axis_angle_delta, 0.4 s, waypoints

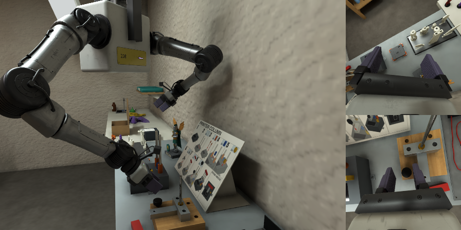R 335 -213 123, 50 47 -72, 68 -73 0, 43. L 57 277 322, -65 -40 -64, -20 91 -37, 94. Camera 725 -807 505, -46 87 -18, 88 47 0

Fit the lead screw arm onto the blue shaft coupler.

right position: 5.0 -3.5 -1.8; rotation: -0.66 0.75 -0.02 1.3
left position: 0.0 0.0 0.0
